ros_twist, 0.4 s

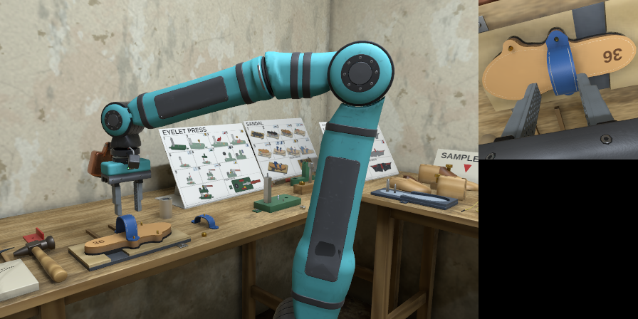R 492 82 105, 0 0 -100, 35 94 0, 42. Camera -189 782 386, 46 -87 -17, -89 -46 0

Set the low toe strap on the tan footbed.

twist: {linear: {x: -0.090, y: -0.244, z: 0.018}, angular: {x: 0.00, y: 0.02, z: 0.09}}
gripper: {position: 0.045}
